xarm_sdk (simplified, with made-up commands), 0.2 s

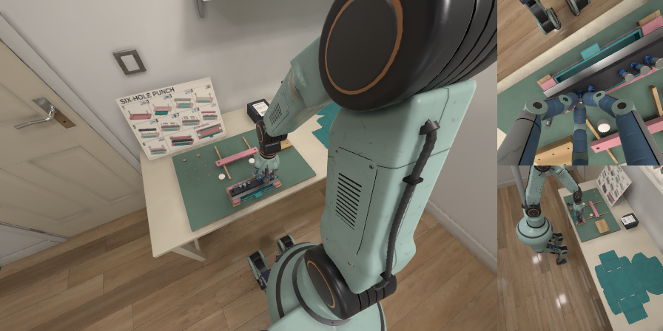R 330 -35 876, 1 0 -100, 87 49 1, 8, tips 0 -12 146, 11 6 146, -11 6 146. Base. Head -26 56. Camera 39 179 1469, 51 -25 -83, -44 -90 0
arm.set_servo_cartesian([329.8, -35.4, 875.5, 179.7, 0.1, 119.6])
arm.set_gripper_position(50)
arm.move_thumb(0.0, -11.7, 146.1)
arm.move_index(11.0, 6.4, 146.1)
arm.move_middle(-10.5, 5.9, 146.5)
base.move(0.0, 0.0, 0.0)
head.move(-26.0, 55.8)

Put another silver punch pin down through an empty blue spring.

arm.set_servo_cartesian([329.8, -35.4, 875.6, 179.6, 0.1, 119.6])
arm.set_gripper_position(86)
arm.move_thumb(0.0, -15.7, 146.1)
arm.move_index(13.9, 8.4, 146.1)
arm.move_middle(-13.5, 7.9, 146.5)
base.move(-0.1, -0.2, 0.0)
